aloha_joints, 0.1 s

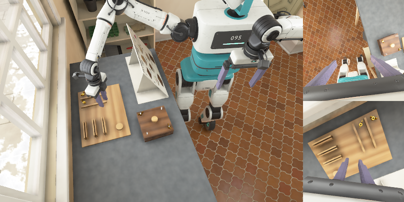R joints 19 119 -58 91 -57 57 84, 237 -653 924, 0 1 -100, -93 37 0, 36. L joints 122 3 -87 82 -59 98 -97, 369 -56 1165, 0 0 -100, 0 -100 0, 128. Torso joints 382. Base. Camera 832 -431 1769, -56 4 -83, 8 100 -1
[2.127, 0.045, -1.519, 1.431, -1.026, 1.710, -1.700, 1.00, 0.325, 2.076, -1.018, 1.595, -0.999, 0.990, 1.457, 0.28, 0.382, 0.000, 0.000, 0.000]

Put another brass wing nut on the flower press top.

[2.127, 0.043, -1.519, 1.429, -1.026, 1.711, -1.700, 1.00, 0.307, 2.015, -1.097, 1.386, -0.906, 0.995, 1.545, 0.28, 0.382, 0.000, 0.000, 0.000]
